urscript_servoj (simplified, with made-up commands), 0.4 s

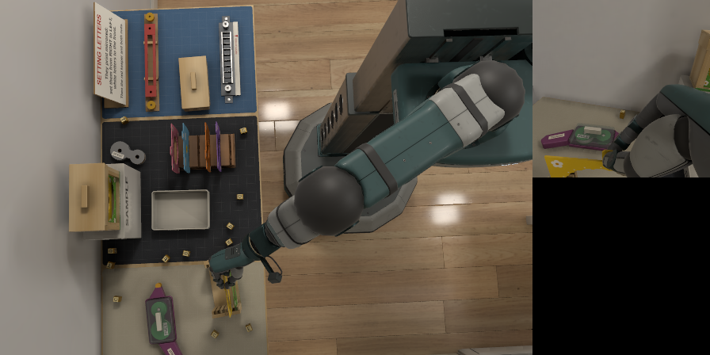R joints 59 68 108 -51 51, 389 -473 213, 62 -12 -78, -12 -99 6, 0, tips 16 40 124, 16 52 126, 7 45 63. Torso joints 935. Base. Camera 277 -376 1398, -12 1 -99, 3 100 1
servoj([1.0245, 1.1933, 1.8808, -0.8840, 0.8814])
rq_move(255)
set_thumb([0.016, 0.040, 0.124])
set_index([0.016, 0.052, 0.126])
set_middle([0.007, 0.045, 0.063])
set_torso([0.935])
set_base([0.000, 0.000, 0.0000])

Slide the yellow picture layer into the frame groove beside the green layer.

servoj([1.0246, 1.2125, 1.8656, -0.8886, 0.8815])
set_thumb([0.017, 0.052, 0.120])
set_index([0.018, 0.039, 0.121])
set_base([0.000, 0.000, 0.0001])
